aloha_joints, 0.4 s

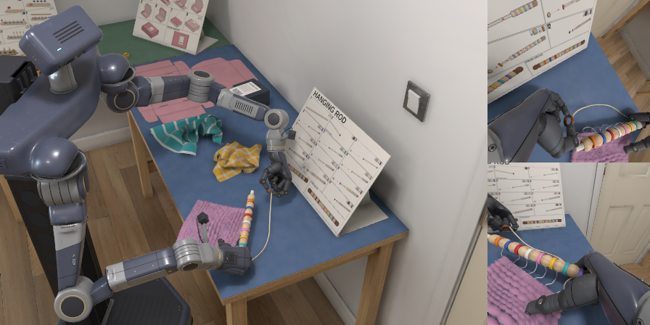R joints 74 26 -90 101 45 -51 25, 486 -93 788, 1 59 -81, 100 3 4, 31, tips 60 -13 115, 21 32 98, 5 34 75, -10 37 59, -15 24 69. L joints 40 73 -89 61 108 -70 45, 549 125 848, -48 -72 -50, -71 -1 71, 10, tips 18 -29 107, 18 -63 108, 6 -45 64, -10 -42 57, -22 -41 52. Torso joints 524. Base. Camera 642 -1079 1953, -11 77 -63, 99 12 -2
[0.697, 1.276, -1.546, 1.056, 1.882, -1.218, 0.783, 0.10, 0.018, -0.029, 0.107, 0.018, -0.063, 0.108, 0.006, -0.045, 0.064, -0.010, -0.042, 0.057, -0.022, -0.041, 0.052, 1.287, 0.457, -1.564, 1.760, 0.778, -0.892, 0.445, 0.33, 0.060, -0.013, 0.115, 0.021, 0.032, 0.098, 0.005, 0.034, 0.075, -0.010, 0.037, 0.059, -0.015, 0.024, 0.069, 0.524, 0.000, 0.000, 0.000]

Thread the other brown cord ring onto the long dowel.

[0.766, 1.258, -1.582, 1.106, 1.952, -1.227, 1.025, 0.00, 0.017, -0.031, 0.105, 0.019, -0.058, 0.106, 0.006, -0.044, 0.064, -0.010, -0.043, 0.057, -0.021, -0.041, 0.052, 1.288, 0.457, -1.565, 1.759, 0.780, -0.890, 0.444, 0.32, 0.060, -0.013, 0.116, 0.021, 0.032, 0.098, 0.005, 0.034, 0.075, -0.011, 0.041, 0.057, -0.013, 0.024, 0.068, 0.524, 0.000, 0.000, 0.000]
